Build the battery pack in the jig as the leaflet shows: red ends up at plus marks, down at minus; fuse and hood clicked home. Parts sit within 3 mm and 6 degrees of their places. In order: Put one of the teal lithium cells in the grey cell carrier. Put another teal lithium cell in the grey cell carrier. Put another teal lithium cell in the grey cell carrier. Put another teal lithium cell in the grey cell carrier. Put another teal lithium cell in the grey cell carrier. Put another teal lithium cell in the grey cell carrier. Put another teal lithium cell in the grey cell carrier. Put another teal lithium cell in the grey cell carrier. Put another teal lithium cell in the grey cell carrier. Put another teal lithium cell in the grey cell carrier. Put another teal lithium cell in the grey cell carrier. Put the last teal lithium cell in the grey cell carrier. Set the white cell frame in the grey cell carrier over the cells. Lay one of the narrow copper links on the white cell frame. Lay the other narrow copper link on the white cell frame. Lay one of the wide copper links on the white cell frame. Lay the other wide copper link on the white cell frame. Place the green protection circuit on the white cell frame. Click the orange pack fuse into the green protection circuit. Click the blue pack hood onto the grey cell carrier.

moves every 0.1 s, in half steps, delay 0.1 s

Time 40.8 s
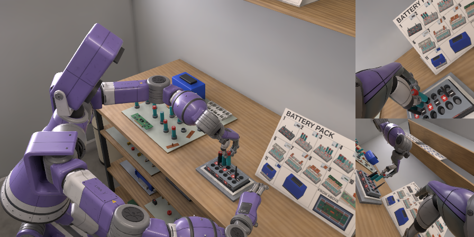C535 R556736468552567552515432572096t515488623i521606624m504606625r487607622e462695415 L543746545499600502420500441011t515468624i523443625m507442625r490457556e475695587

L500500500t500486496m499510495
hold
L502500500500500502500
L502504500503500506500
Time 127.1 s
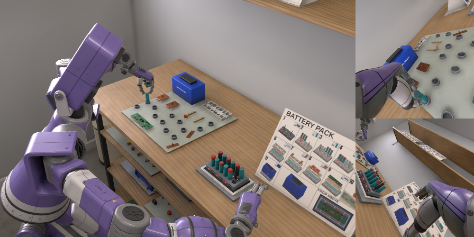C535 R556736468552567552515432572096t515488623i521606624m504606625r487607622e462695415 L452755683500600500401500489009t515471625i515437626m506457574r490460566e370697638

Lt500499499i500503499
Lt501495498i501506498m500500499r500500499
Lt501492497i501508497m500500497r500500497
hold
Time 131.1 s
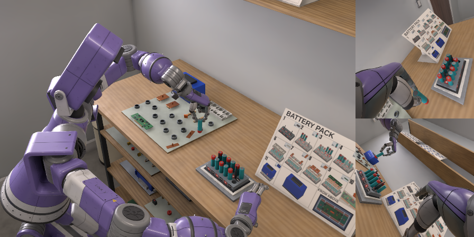C535 R556736468552567552515432572096t515488623i521606624m504606625r487607622e462695415 L518725573500600500400500496006t515469624i516440626m507455565r489458557e441681632

L555486403500502498500
L557486401
L557496401500502498500
L557500401
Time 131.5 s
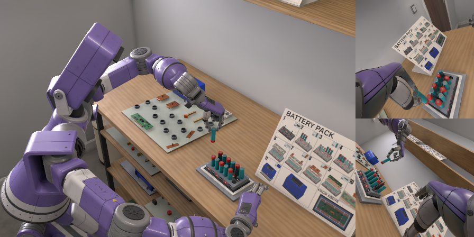C535 R556737468552567552516432572096t515488623i521606624m504606625r487607622e463694415 L531722550501600500400501498006t515469624i516440626m507455565r489458557e462678612

L557514403500502498500e558498405
L556528407500502498500
L549550416
L541568431
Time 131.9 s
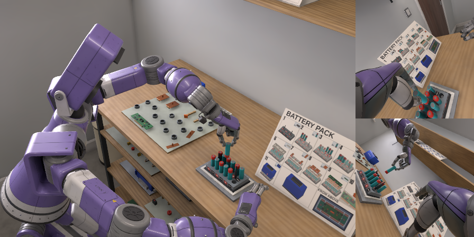C535 R556736468552567552516432572096t515488623i521606624m504606625r487607622e462695415 L543728531500600500400500499006t515469624i516440626m507455565r489458557e473680592

L527582457
L516578480
L505564493e505528487
L502542498
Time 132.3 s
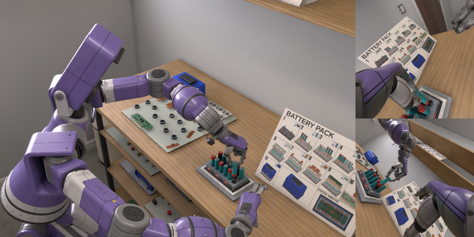C535 R556736468552567552516432572096t515488623i521606624m504606625r487607622e462695415 L547742524501600500400501499006t515469624i516440626m507455565r489458557e476687585

L500520500
hold
L500502502
hold
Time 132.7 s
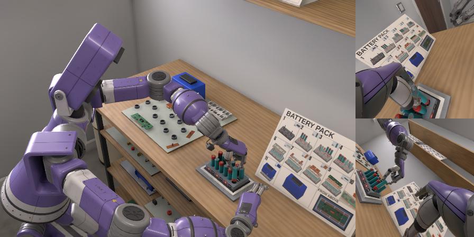C535 R556736468552567552515432572096t515488623i521606624m504606625r487607622e462695415 L547746524501600500400501499006t515469624i516440626m507455565r489458557e476689584

hold
hold
L498502500500500498500
L496508500499500494500
L496516502
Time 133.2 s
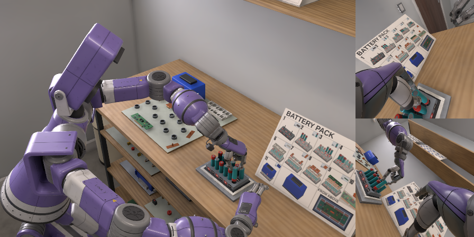C535 R556736468552567552515432572096t515488623i521606624m504606625r487607622e462695415 L546746524503600500400503499006t515469624i516440626m507455565r489458557e475690585

L498522500
L502524500
L502524500
hold
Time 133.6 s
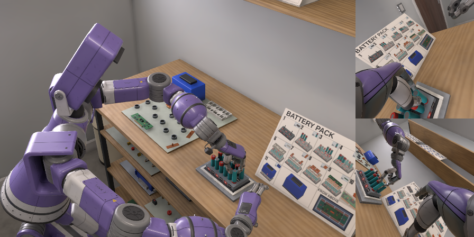C535 R556736468552567552515432572096t515488623i521606624m504606625r487607622e462695415 L546751524504600500400504499006t515469624i516440626m507455565r489458557e475692585

L498504500
hold
L500500500
Lt500495499i501507498
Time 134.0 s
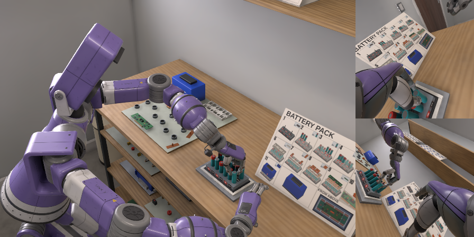C535 R556736468552567552515432572096t515488623i521606624m504606625r487607622e462695415 L546752524504600500400504499006t515469624i516440626m507455565r489458557e475693585

L500502500t500498500i500502500
Lt500501500i500499500
L500502500t500501500i500499500
Lt500502500i500498500
Lt500502500i499497500
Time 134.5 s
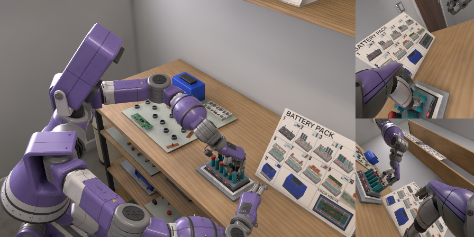C535 R556736468552567552515432572096t515488623i521606624m504606625r487607622e462695415 L546752524504600500400504499009t515471625i515439626m507455565r489458557e475693585

Lt500505500i499493500m500500501r500501501
L500494500t500505500i499492499m500500502r500501505
L500486500t500503500i500495499m500503505r501502506
L500474500m500502505r501501506
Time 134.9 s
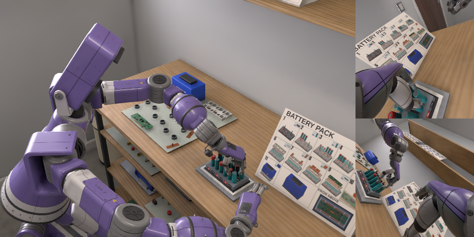C535 R556736468552567552515432572096t515488623i521606624m504606625r487607622e462695415 L546752524504600499400504499017t515476625i515432626m507455567r489459560e475692585

L500470500m500500503
L500478500m500500502r500500502
Lm499500502
Lm499500502r500500501
